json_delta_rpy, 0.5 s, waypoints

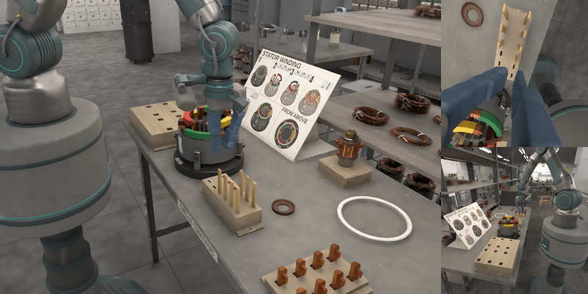R 260 -427 174, 0 1 -100, -92 39 0, 13. Base. Camera -292 -941 567, 65 60 -46, 68 -74 0

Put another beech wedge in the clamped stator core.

{"arm": {"position": {"x": -7.9, "y": -9.0, "z": -69.0}, "rotation": {"roll": -0.2, "pitch": 0.5, "yaw": 4.0}}, "base": {"forward": 0.0, "left": 0.2, "turn_left": 0.0}}
